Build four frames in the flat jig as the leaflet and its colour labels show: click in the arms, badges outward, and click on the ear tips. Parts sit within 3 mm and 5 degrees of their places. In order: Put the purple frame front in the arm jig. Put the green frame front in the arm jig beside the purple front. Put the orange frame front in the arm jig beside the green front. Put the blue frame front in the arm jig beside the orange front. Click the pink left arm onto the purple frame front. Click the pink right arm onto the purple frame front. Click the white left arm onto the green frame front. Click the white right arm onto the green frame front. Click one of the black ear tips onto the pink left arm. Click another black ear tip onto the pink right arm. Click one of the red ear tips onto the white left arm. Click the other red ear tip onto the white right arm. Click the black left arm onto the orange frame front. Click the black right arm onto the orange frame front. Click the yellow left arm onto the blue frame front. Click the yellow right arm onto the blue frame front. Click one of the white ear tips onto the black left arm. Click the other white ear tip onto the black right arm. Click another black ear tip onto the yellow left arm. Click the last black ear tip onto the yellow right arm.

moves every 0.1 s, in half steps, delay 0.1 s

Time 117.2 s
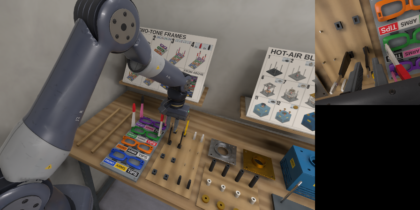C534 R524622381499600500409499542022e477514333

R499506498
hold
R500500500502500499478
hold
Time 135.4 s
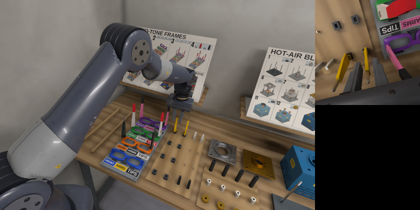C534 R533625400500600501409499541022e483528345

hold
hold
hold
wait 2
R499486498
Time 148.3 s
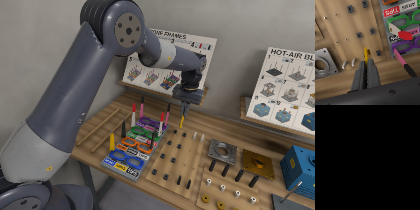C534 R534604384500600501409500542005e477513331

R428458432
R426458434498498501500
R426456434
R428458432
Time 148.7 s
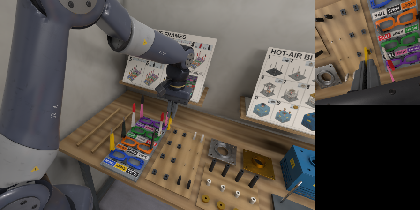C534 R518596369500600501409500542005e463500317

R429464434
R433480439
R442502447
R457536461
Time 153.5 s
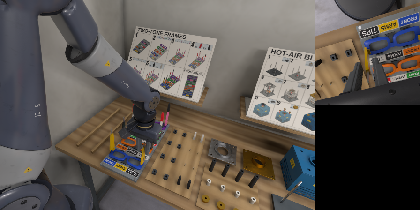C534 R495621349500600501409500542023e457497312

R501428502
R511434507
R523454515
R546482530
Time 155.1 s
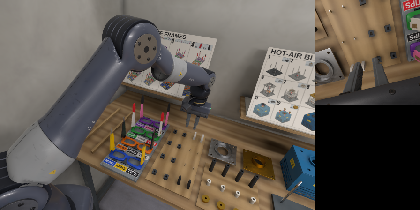C534 R548619383499600501409499541023e489525335

R529548520
R512538508
R503522503
R499508498500500500500
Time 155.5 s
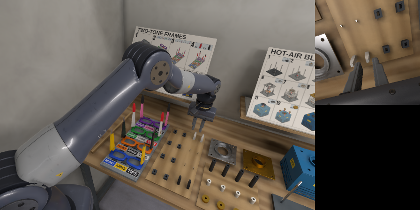C534 R556628389499600501409499541023e496537340

hold
hold
R497498500
hold
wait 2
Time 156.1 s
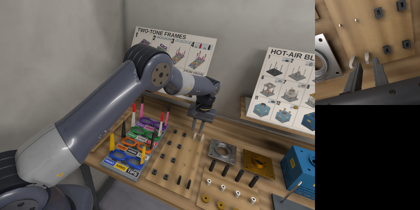C534 R556629389499600501409499541023e496538341

R496498498
hold
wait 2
R502510499
R502524499
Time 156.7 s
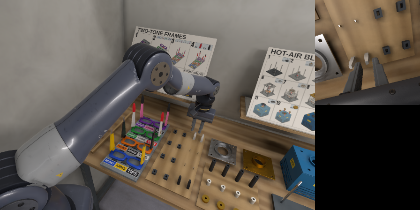C534 R556630389499600501409499541023e496537340

R500538500
R497544500
R497534500
R499520498
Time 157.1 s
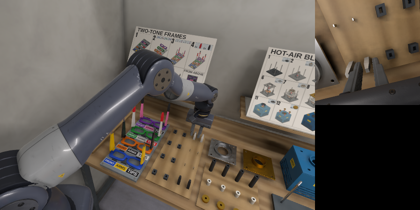C534 R556638389499600501409499541023e498541342

R499508498
R499502498
hold
R499498498500500500478
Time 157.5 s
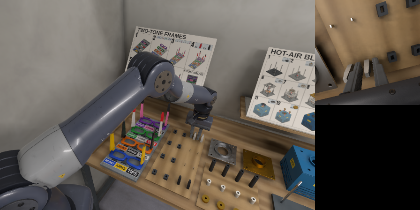C534 R556640389499600501409499541023e498543342

hold
hold
hold
hold
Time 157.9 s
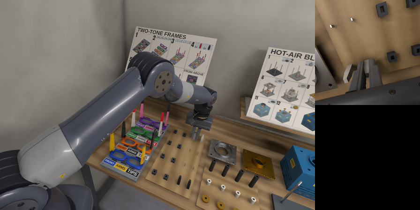C534 R556640389499600501409499541009e498543342

hold
R499486498
R499468498
R499442498
R499420498
R497400500
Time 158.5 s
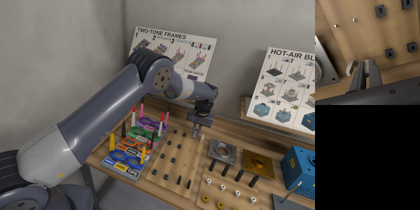C534 R556636389499600501409499541009e497539341

R493396498
R476398496
R455406496
R430426494
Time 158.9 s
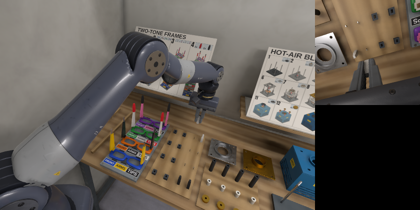C534 R554612389499600501409499541009e492529337

R411448493
R398466494
R396478493
R393482493
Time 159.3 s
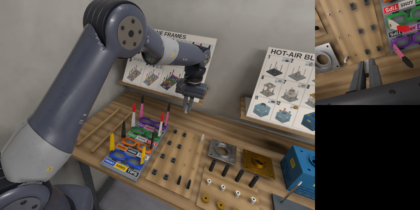C534 R539600388500600501409500541009e478515332

R393482493
R391480492
R391482492
R394482492
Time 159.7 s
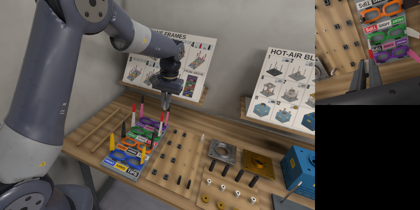C534 R515596386500600501409500541009e464504326

R393482493500500500500
R393484493
R396492493
R414512494
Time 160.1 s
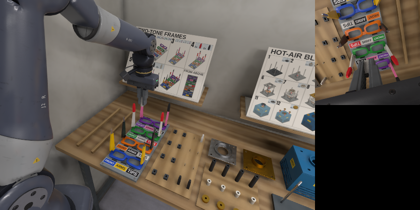C534 R489593385500600500409500542009e451498319

R432534494
R456550497
R479556500
R492544499
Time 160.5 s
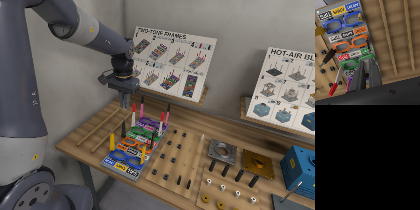C534 R473599384500600500409500542009e446497318

R497526500
R500510500
hold
hold
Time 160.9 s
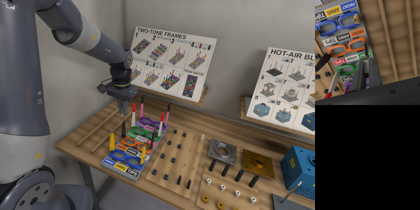C534 R472606384500600500409500542009e447498321

hold
hold
R502500499
hold
R502500499
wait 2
R500504500
R499510498501498502500
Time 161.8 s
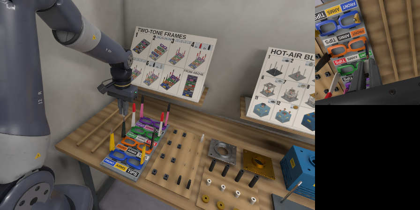C534 R472606384500600500409500542009e447498321

R500516497
R500518497
R499526498
R500534500
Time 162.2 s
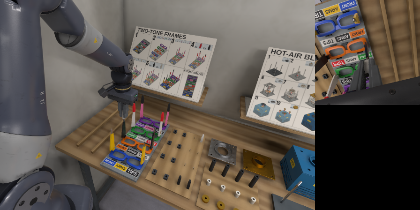C534 R472609383499600501409499541009e448498322

R499536498
R500532497
R500524497
hold
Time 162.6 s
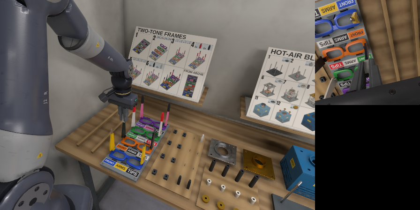C534 R472614383499600501409499541009e449500325

R499514498
R500506500
R500500500
R500494500
hold
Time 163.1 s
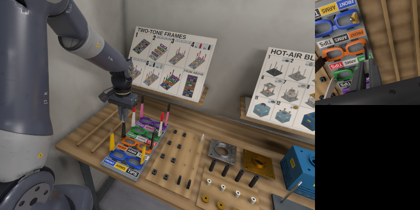C534 R472614384499600501409499541009e449500325

R500494497
hold
hold
hold
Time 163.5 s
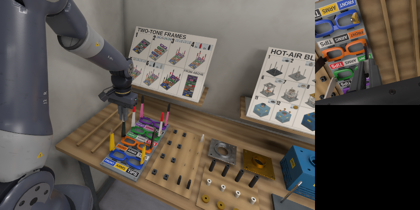C534 R472613383499600501409499541009e449499324

R500504500
R500508500499500498513
hold
hold
hold
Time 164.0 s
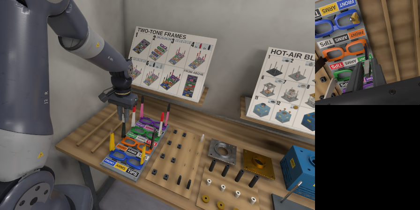C534 R472614383500600500409500541022e449500325

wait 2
R499486498
R499470498
R502446499
R506428501501500502500
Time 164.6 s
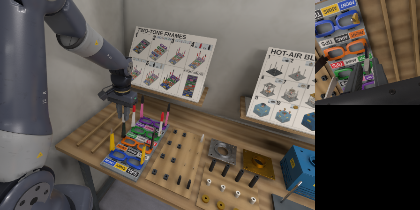C534 R472611383500600500409500541022e448499323

R520430499
R540444498
R565472500
R587498501
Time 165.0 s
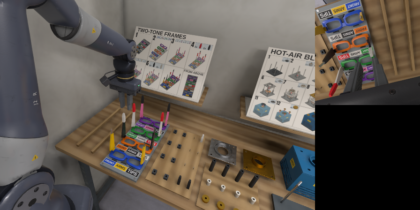C534 R475598383499600501409499541022e447496317

R601512502
R603518502
R605520501
R605520501
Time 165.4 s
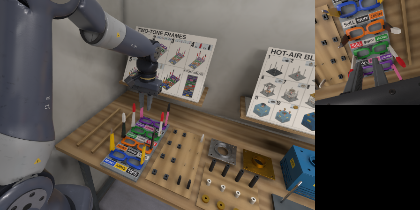C534 R497598384499600501409498541022e456500322

R605520501
R602520501500502497500
R605520501
R605518501
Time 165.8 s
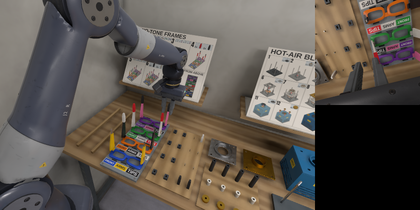C534 R520602384499600501409499541022e470508328

R602518501
R603520502
R602528501
R597536500
